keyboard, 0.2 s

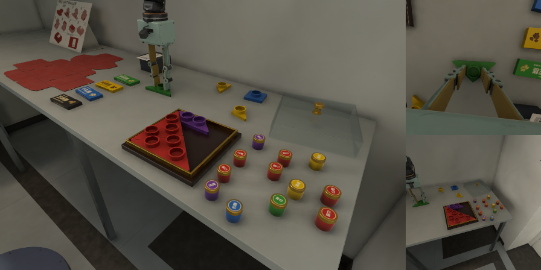R -171 376 930, 0 100 0, -79 0 61, 51. Base. Camera 1236, 1 57 82, 100 -1 0

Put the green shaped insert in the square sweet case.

> x14
